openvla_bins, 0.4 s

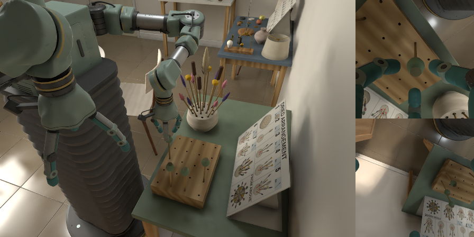R -190 61 492, 3 75 66, 45 -60 66, 142, tips 0 -82 147, 71 41 147, -71 41 147. L -40 53 922, 3 75 66, -87 -31 39, 42, tips 0 29 147, 25 -14 146, -25 -15 147. Base. Camera 862, -4 -75 -66

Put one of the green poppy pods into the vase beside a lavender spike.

128 128 128 128 128 128 255 128 128 128 128 128 128 128 128 128 132 138 141 127 130 126 76 128 128 128 128 128 128 128 128 128 128 128 128
